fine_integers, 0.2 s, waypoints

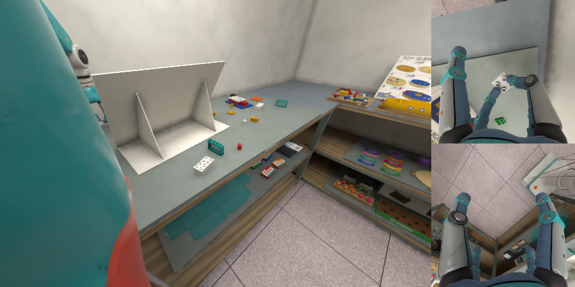R 456 -360 351, 0 0 -100, 1 100 0, 126, tips 0 -73 123, 72 0 123, 0 72 123, -72 0 123. L 101 762 82, 1 1 -100, -58 81 1, 19, tips 0 16 123, 78 0 121, 0 -16 123, -80 0 120. Base. Head 52 34. Camera 131 69 327, 51 65 -57, 78 -62 0
45565,-36016,35081,-140,-31393,48,12610,0,-7263,12319,7243,0,12326,0,7247,12324,-7246,0,12324,10137,76196,8209,-9607,29813,136,1859,0,1638,12271,7840,0,12093,0,-1561,12257,-8000,0,11977,0,0,0,9007,6019

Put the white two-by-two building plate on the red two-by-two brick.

45411,-36019,35143,-1,-31397,-2,12610,0,-7253,12323,7235,0,12329,0,7235,12329,-7235,0,12329,10009,76203,8203,-9474,29909,242,365,0,1113,12001,7778,0,12124,0,-597,11799,-7615,0,12120,3255,-7,-11,8828,6045
